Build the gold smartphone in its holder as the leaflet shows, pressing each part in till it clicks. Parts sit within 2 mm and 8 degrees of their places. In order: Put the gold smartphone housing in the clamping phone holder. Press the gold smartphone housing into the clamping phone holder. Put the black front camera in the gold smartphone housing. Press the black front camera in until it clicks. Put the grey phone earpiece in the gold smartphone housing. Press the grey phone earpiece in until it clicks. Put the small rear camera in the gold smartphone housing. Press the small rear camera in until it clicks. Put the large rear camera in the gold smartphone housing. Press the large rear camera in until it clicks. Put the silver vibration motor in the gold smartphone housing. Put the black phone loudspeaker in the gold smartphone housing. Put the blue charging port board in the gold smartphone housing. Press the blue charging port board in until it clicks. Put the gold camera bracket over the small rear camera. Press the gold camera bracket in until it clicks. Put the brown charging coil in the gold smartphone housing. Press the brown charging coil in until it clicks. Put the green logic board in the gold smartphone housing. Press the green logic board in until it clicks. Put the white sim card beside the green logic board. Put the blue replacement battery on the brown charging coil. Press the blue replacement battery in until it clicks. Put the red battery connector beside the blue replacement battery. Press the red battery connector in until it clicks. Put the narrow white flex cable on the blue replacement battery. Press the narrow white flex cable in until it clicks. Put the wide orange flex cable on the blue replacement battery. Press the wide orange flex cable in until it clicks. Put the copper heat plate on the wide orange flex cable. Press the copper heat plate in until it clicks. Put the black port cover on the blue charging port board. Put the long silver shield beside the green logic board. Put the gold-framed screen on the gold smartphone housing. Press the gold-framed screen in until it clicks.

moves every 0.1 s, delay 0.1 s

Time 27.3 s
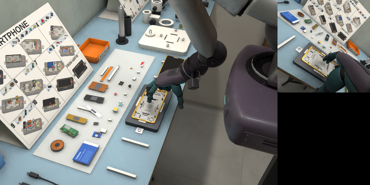C541 R524654417499600500406499533090t515494624i524599625m506600626r490540566l479539559e508528408

R501497499
hold
hold
R501500500
hold
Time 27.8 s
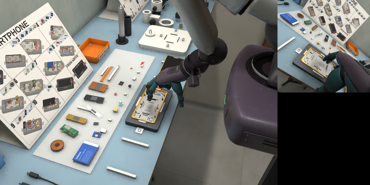C541 R524654417500600500406500533090t515494624i524599625m506600626r490540566l479539559e508527408

hold
R500500500
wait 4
Rt500499500i499501500m499494499
Rt500497500i496503500m498471492
Rt500495499i493505499m499451472
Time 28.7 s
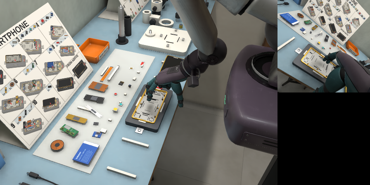C541 R524654417500600500406500533087t515493624i522601625m505588624r490540566l479539559e508527408

Rt500495499i493504499m501456458
Ri496502499m503476461
Rm501493481
Rm500498493
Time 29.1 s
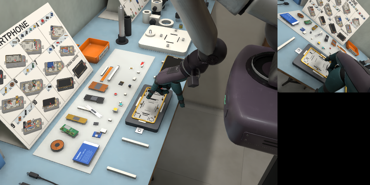C541 R524654417500600500406500533071t515488623i516604624m506544580r490540566l479539559e508527408

Rm500500496
R500500501t500510501i499495501
R494500509499500501500t500516500i499488501
R485500519498499501500t500514498i500486500
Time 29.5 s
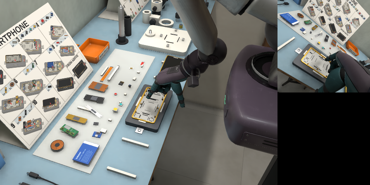C541 R523654418499600500406500533058t515498624i515598625m506544575r490540566l479539559e508527408

R475499532497498501500t500511493i500488494
R468499541496497501500t501512486i501487485
R464499546496497502500t501510486i501489484
R463500548495497502500t501511489i501490489e511496514
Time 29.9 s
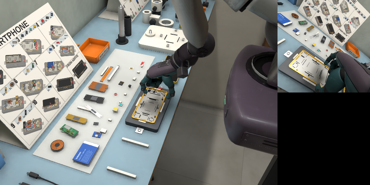C541 R512654431498600495405499530032t516514611i516579611m506544575r490540566l479539559e513522412

R463506547495498502500t501511495i501490496
R466512544496498501500t501511498i502488499
R473516534497498501500t501509500i502488500
R481515523i501493500
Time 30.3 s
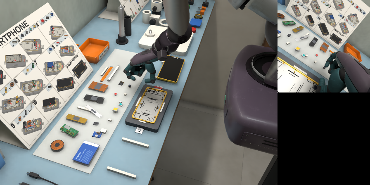C541 R500657445497599490404500528015t517525606i517567607m506544575r490540566l479539559e515526418

R491510512499499501500t500504500i500495500
Rt500505500i500497500
Rt499496499m500500499
Rt500499498i501495498m500500498r500500498l500500498
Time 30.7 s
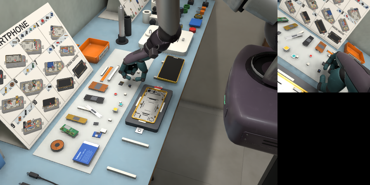C541 R497661450496599488404500526005t517532607i518561608m506544574r490540566l479539559e515529421

Rt500502500i500499500m499500500r500500501l500500501
Rt501503501m500500501r500500501l500500501
Rt500503501
Rt500501499i500499499
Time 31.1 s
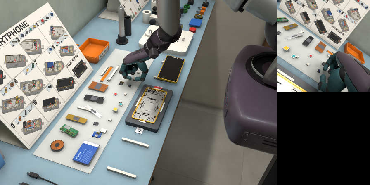C541 R497661450496599488404499526003t518533607i518559608m506544574r490540566l479539560e514529421

R501499499t501504498i501496498m500500497r500500497l500500498
Rt500501500i500501500m499500500r500499500l501500500
Rm500500501
Rr500500501l500500501
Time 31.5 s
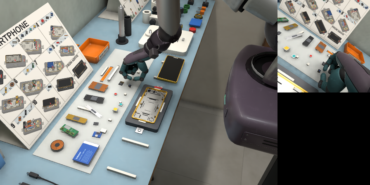C541 R497661450496599488404499526002t518534606i518560607m506544574r490540566l479539560e514529420

hold
hold
R495506497500505500500
R491512494500509500500
R491515494500508500500
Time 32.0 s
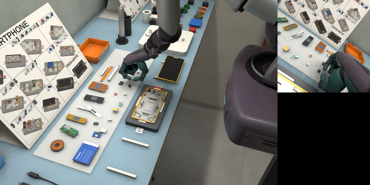C541 R496662449496599488404499530002t518534606i518560607m506544574r490540566l478539560e513530420

R496513497
R499508499
R501504500
hold
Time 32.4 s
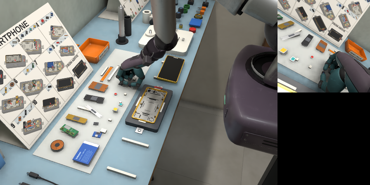C541 R494666448495599488406500535002t518534606i518560607m506544574r490540566l478539560e512534420

hold
hold
Rt500505500i500496501
hold
Ri500495500
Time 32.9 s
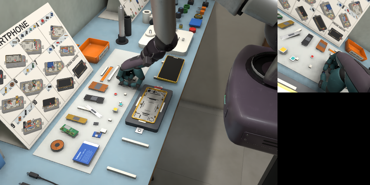C541 R494666448495599488406500535000t518537607i518557609m506544574r490540566l478539560e512534420

Rt500497500i500499499
Rt500500499i501497498m500500499r500500499l501500499
Rt501502497i501496497m500500497r500500497l501500497
R501498499
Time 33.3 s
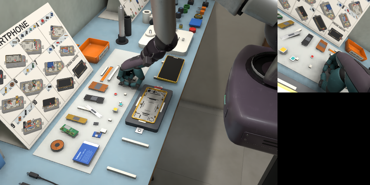C541 R494666448495599488406500535000t518536606i519556608m507544573r490540565l479539558e512534420

R501496499m500500497r500500497l501500497
R501494500t500504499m500500497r500500497
R501492500m500500497l500500498
R501493500m500500497r500500497l500500498
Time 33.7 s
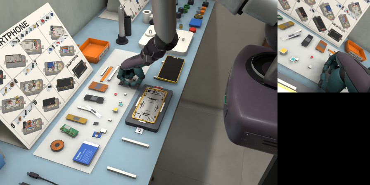C541 R494664448495599489406500535000t518536606i519556607m507544569r490540561l479539555e512532419

hold
Rm500500497r500501498l500501498
hold
hold
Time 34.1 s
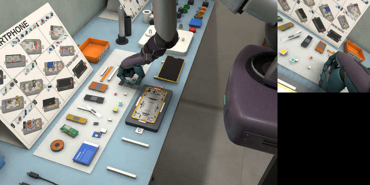C541 R494664448495599488406500535000t518536607i519556607m507544566r490540559l479540553e513531419

R508490496m500501499r500501499l500501499
R518482492
R536483485
R550491479500499500500e507494505
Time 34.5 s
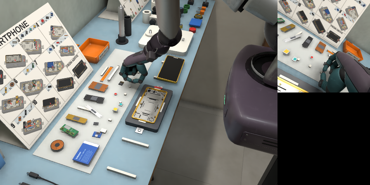C541 R502659445495599489406499535000t518536607i519556607m507545565r490541558l478541552e515527419

R558498475500498500500e507504511
R558502475e506511515
R547508480
R533512486
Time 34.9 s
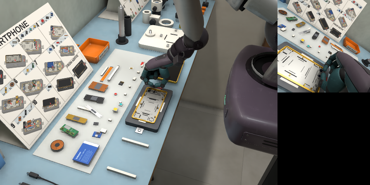C541 R520660437495599489406499533000t518536607i519556607m507545565r490541558l478541552e517529423

R518513493500499500500
R508511497
R502507499
R501503499
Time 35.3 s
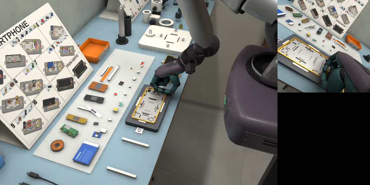C541 R524664436495599489405499532000t518536607i519556607m507545565r490541558l478541552e517535427

hold
hold
Rt500503498i500498500r500501500
Rt500501499i500499500
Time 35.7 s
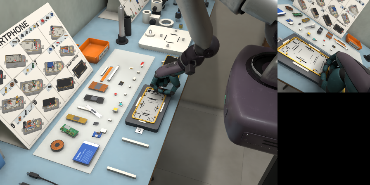C541 R524664436495599489405499532000t518536607i519556607m507545565r490542558l478541552e517535427

Rt500499500i500501500r500499500
Rt500498500i500502499r500499500
hold
Rt500499500i500502500m500499504r500500503l500499502
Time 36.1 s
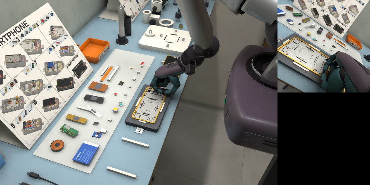C541 R524664435495599489405499532001t517535606i519558607m507545565r490541558l478541552e517535427

R501499500m500500506r500500504l501497503
R501495500m500500506r500499503l500499505
R502492500499500499500m500500505r500500502l500500504
R508493498498500496500r500500502
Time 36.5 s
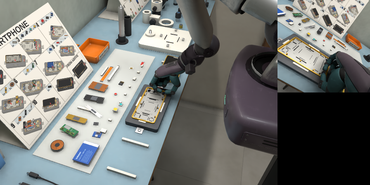C541 R525663436496599488405500532002t517534606i519559607m507544572r491540562l478539557e517534426

R513497498498500494500m500499502l500500502
R511502498498500495500i499500501r499500502
R506505499499500497500r499500502
R502506499m499500501r500500502l501500501
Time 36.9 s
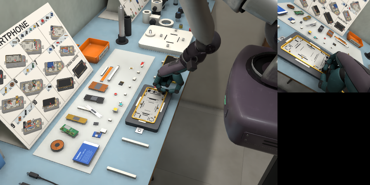C541 R528663435502599486406506532002t517534606i518559608m507543574r490540564l478539559e517533426

R501504499r500500502
hold
R501500499i500501500
R501494499
R501488499i500501501
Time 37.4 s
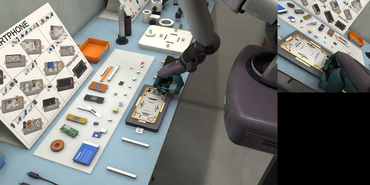C541 R528663435502599486406506532002t517534606i518559607m506543574r490540566l479539560e517533426

R501488499
hold
hold
hold
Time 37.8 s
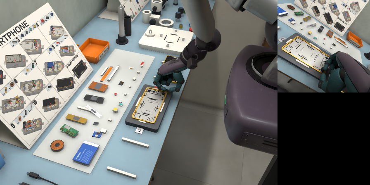C541 R528660435502599486406506532002t517534606i518560608m506543574r490540566l479539560e518530425

R491496495500498500500
R480493489500497500500
R465493481500495500500
R455496475500493499500e482487465
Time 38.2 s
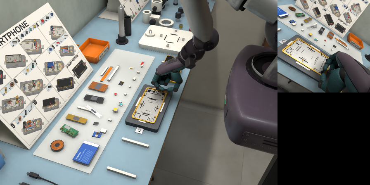C541 R523659433503599486405507530002t517534606i518560608m506543574r490540566l479539560e515526420

R448498472500492499500e482489462
R447499471500492499500e484490463
R447499471500492499500e488491466
R447499471500492500500e489492468
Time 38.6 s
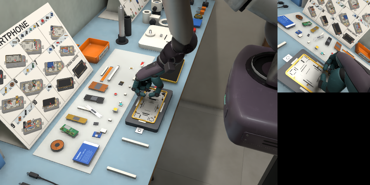C541 R505659422505599486402508520002t517534606i518560608m506543574r490540566l479539560e509522406

R447499471500492500500e491494471
R447499471500492499500e492496474
R447500472500492499500
R449502473500493500500
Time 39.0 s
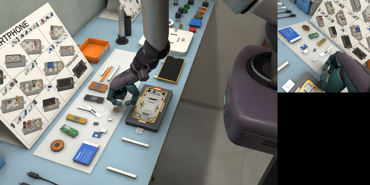C541 R482659411508599487401510509002t517534606i518560608m506543574r490540566l479539560e506521396

R459506478500494500500
R471508484500496500500
R486507492
hold
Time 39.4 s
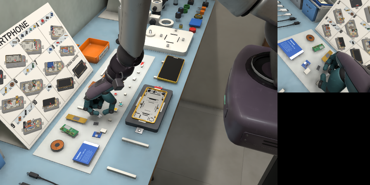C541 R471661404510599488401510503002t517534606i518560608m506543574r490540566l479539560e504523393

R500500500
hold
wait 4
R502500501
hold
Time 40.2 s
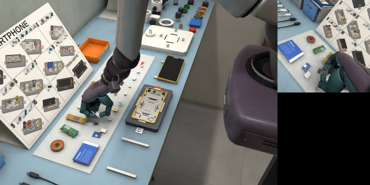C541 R470662404509599488401510503002t517534606i518560608m506543574r490540566l479539560e504523393

hold
hold
R503506498
R505513495500501500500
R504515495
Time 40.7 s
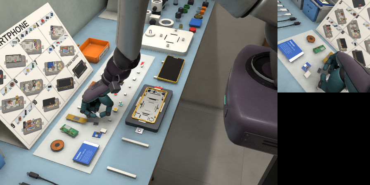C541 R471664403509599488401510503002t517534606i518560608m506543574r490540566l479539560e503525393

R503513497500501500500
R501508500
R502505500
R503501498
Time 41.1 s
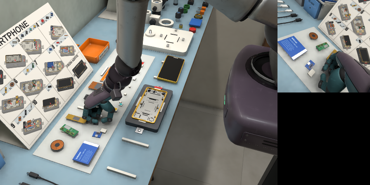C541 R471667403509599487401510504002t517534606i519559608m506543574r490540566l479539560e501529392

R505501496
R507501494
R507501493
R506501495
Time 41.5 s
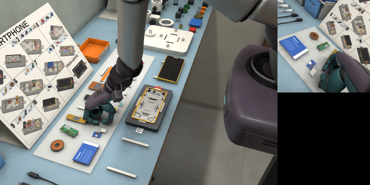C541 R472668401509599488401510504002t517534606i519559607m506543574r490540566l479539560e501529391

R504500497
R502498499i499501501
R502495500
R501489502500500502500
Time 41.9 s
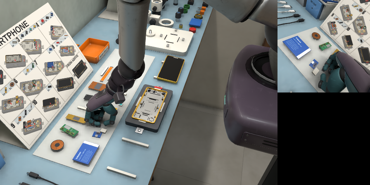C541 R473667400509599488401510504002t517534606i518559608m506543574r490540566l479539560e501528390

R500484503500500504500
R500485506500501507500i500499499e503494497
R499489507500501509500e500500498
Re499503499
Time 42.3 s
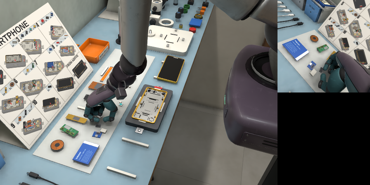C541 R473662402502599488400502505002t517534606i518559608m506543574r490540566l479539560e502526389

R500498503500500504500
hold
R501499501
R501499500
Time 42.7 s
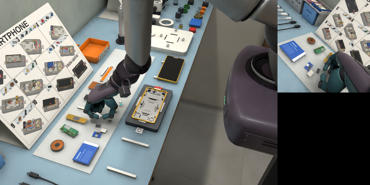C541 R472662402498599488400499505002t517534606i518559608m506543574r490540566l479539560e502526390

hold
hold
hold
R501500499
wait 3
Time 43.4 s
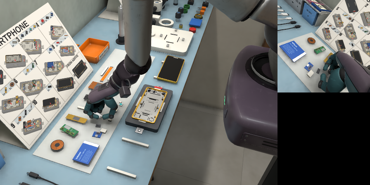C541 R472662402498599488400499505002t517534606i518559608m506543574r490540566l479539560e502526389

R496507495500502500500t500496500i499504500
R492514492500503500500
R493517492500503500500t500497500
R497515496i500501500
hold
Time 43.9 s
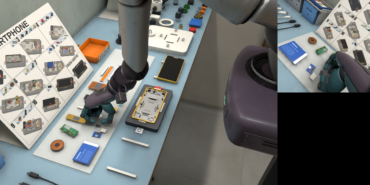C541 R470667400498599488400499508007t517531606i518563608m506543574r490540566l479539560e499531387

R501503500
hold
hold
Rt500505500i500495500
hold
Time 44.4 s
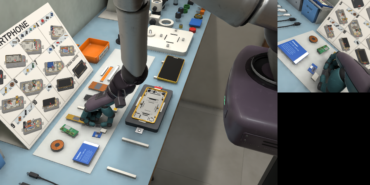C541 R470668400498599488400499508007t517531606i518563608m506543574r490540566l479539560e499532387

Ri500495500
Rt500498499i500499499
Rt501501498i501497498m500500499r500500499l500500499
Rt501502498i501496498m501500497r500500497l500500497
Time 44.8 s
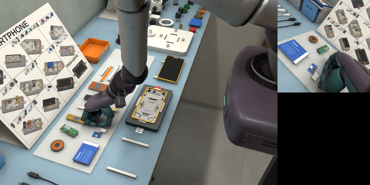C541 R470668400498599488400499508004t517533606i518560608m506543574r490540566l479539560e499532387

R501499500
R501497500t500503499m500500497r500500497l501500497
R501493500t500504499i501495498m500500497r500500497
R501489501m500500497l501501498
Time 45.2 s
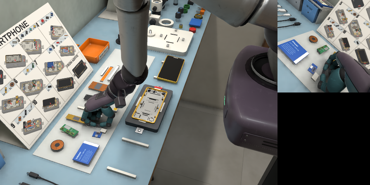C541 R470668400498599488400499508003t518533606i518560608m506543570r490540562l479539556e499531387

R501489501m500500497r500500497l500500498
hold
Ri500496498m500500497r500501498l500501498
hold
